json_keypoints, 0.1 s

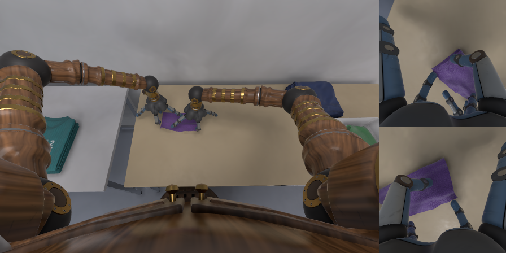R 590 -49 836, 3 0 -100, -97 -26 -3, 73, tips 0 -47 179, 146 0 158, 0 46 179, -146 0 157. L 628 176 856, -4 0 -100, 100 -4 -4, 56, tips 0 38 178, 141 0 162, 0 -38 178, -141 0 162. Base. Camera 103 -1 1702, 46 -2 -89, -3 -100 0
{"right": {"points": [587.3, -49.6, 955.5, 635.4, -37.0, 836.8, 545.6, -61.1, 834.3], "thumb": [0.0, -46.6, 179.0], "index": [145.7, 0.1, 157.9], "middle": [-0.2, 46.0, 178.7], "ring": [-146.0, -0.1, 157.5]}, "left": {"points": [632.0, 175.5, 975.7, 665.7, 174.5, 854.4, 589.5, 177.2, 857.2], "thumb": [0.0, 37.8, 178.2], "index": [141.1, 0.1, 161.9], "middle": [0.1, -38.1, 178.2], "ring": [-140.8, 0.0, 162.1]}, "base": [0.0, 0.0, 0.000]}

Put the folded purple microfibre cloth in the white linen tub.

{"right": {"points": [587.1, -47.1, 955.9, 634.0, -30.7, 837.1, 546.3, -61.9, 834.7], "thumb": [0.0, -46.7, 179.0], "index": [146.0, 0.1, 157.6], "middle": [-0.2, 45.7, 179.0], "ring": [-145.7, -0.1, 157.9]}, "left": {"points": [630.5, 169.1, 966.7, 661.7, 167.7, 845.9, 593.7, 171.3, 847.5], "thumb": [0.0, 35.0, 177.6], "index": [144.5, 0.1, 158.9], "middle": [0.1, -34.0, 176.9], "ring": [-144.2, 0.0, 158.9]}}
